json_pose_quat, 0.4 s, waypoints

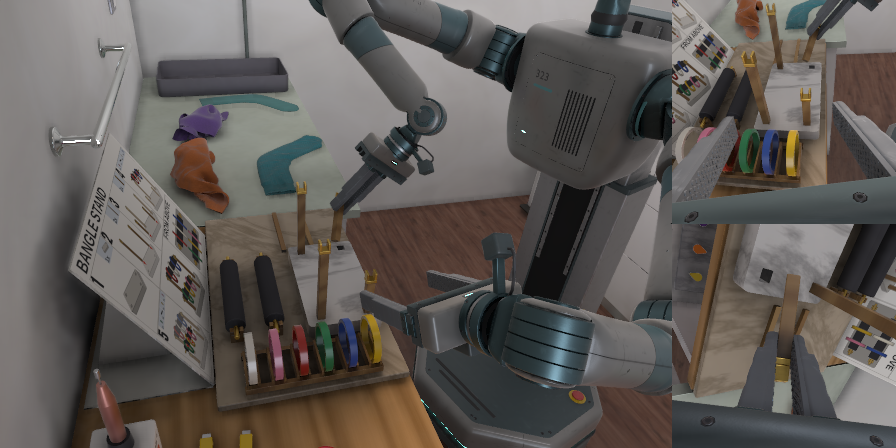R 556 -166 117, 58 -26 -77, 79 -5 62, 14. L 692 200 218, -10 -88 -47, -99 11 0, 100. Base. Camera 1072 590 682, -46 -69 -56, -85 53 4
{"right": {"position": [0.556, -0.166, 0.117], "rotation": [0.308, 0.710, 0.616, 0.144], "gripper": 0.014}, "left": {"position": [0.692, 0.200, 0.218], "rotation": [0.385, 0.573, -0.637, 0.344], "gripper": 0.100}, "base": [0.000, 0.000, 0.000]}

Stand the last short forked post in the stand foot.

{"right": {"position": [0.559, -0.157, 0.126], "rotation": [0.362, 0.591, 0.715, 0.093], "gripper": 0.000}, "left": {"position": [0.692, 0.199, 0.218], "rotation": [0.385, 0.573, -0.637, 0.343]}}
